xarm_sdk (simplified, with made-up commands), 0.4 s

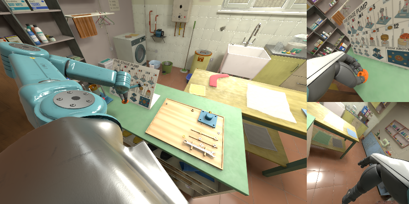R 371 -450 1142, 0 0 -100, 97 -24 0, 96, tips 15 -12 123, 21 106 124, 4 106 125. L 230 551 1014, 0 0 -100, -3 -100 0, 13, tips 15 -34 124, 24 -62 125, 6 -62 124. Base. Head 53 45. Camera 89 65 1458, 43 57 -70, 80 -60 0
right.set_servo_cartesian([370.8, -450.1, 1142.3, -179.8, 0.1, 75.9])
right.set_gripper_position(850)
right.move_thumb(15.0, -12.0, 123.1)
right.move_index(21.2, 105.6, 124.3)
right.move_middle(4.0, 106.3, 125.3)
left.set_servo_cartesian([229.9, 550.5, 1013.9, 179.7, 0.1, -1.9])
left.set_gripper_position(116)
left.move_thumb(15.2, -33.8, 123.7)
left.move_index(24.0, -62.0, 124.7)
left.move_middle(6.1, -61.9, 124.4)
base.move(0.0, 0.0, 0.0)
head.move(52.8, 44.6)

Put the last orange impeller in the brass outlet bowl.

right.set_servo_cartesian([370.5, -450.1, 1142.3, -179.8, 0.2, 75.8])
left.set_servo_cartesian([189.1, 642.9, 1035.2, 180.1, 0.3, 6.4])
left.set_gripper_position(0)
left.move_thumb(16.3, -46.3, 119.6)
left.move_index(22.8, -56.0, 122.9)
left.move_middle(6.1, -56.3, 121.9)
base.move(-0.1, 0.1, 0.0)
